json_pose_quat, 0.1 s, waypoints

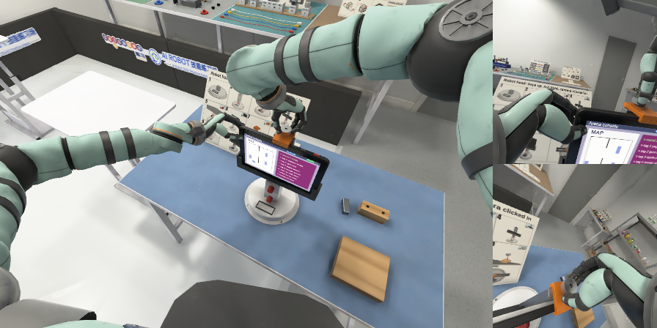R 515 -16 341, 1 0 -100, 36 -93 0, 22, tips 11 22 104, 17 58 105, 3 56 105. L 538 101 286, 5 -87 -48, -98 4 -17, 10, tips 12 -28 104, 17 -51 105, 3 -49 105. Base. Camera 88 16 731, 61 10 -79, 16 -99 0
{"right": {"position": [0.515, -0.016, 0.341], "rotation": [0.001, -0.983, -0.184, -0.004], "gripper": 0.022, "thumb": [0.011, 0.022, 0.104], "index": [0.017, 0.058, 0.105], "middle": [0.003, 0.056, 0.105]}, "left": {"position": [0.538, 0.101, 0.286], "rotation": [0.312, 0.565, -0.650, 0.401], "gripper": 0.010, "thumb": [0.012, -0.028, 0.104], "index": [0.017, -0.051, 0.105], "middle": [0.003, -0.049, 0.105]}, "base": [0.000, 0.000, 0.000]}

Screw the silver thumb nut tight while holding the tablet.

{"right": {"position": [0.515, -0.018, 0.341], "rotation": [0.002, -0.969, -0.246, -0.003], "gripper": 0.024, "thumb": [0.011, 0.020, 0.104], "index": [0.017, 0.059, 0.105], "middle": [0.003, 0.057, 0.105]}, "left": {"position": [0.539, 0.099, 0.286], "rotation": [0.313, 0.564, -0.650, 0.402], "gripper": 0.000, "thumb": [0.012, -0.044, 0.097], "index": [0.017, -0.037, 0.099], "middle": [0.004, -0.047, 0.105]}, "base": [0.000, 0.000, 0.001]}
